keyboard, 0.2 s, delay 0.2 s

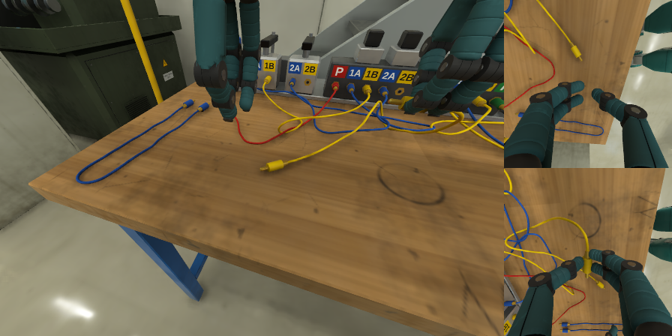R 191 78 197, 1 100 0, -33 0 -95, 6, tips 0 -14 145, 12 9 146, -12 10 146. L -22 82 198, 0 100 0, -24 -1 -97, 11, tips 0 14 145, 12 -13 147, -12 -14 146. Base. Head 0 43. Camera 203, 0 68 73, 100 0 0

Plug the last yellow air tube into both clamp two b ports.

R> x6 L> d20 f16 w5 q12 z14
